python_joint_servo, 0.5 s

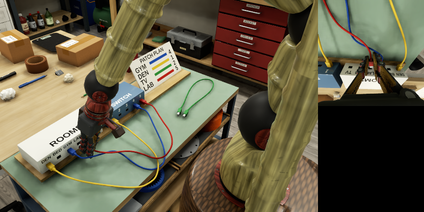R joints -20 -9 53 106 -22 12 34, 488 142 48, 32 3 -95, -12 99 -1, 13. Torso joints 128. Base. Camera -49 496 670, 48 -64 -60, -79 -61 0
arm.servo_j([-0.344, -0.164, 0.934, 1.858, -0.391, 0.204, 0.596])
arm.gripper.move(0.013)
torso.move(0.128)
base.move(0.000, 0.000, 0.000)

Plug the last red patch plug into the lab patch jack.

arm.servo_j([-0.387, -0.279, 1.109, 1.752, -0.575, 0.262, 0.928])
arm.gripper.move(0.000)
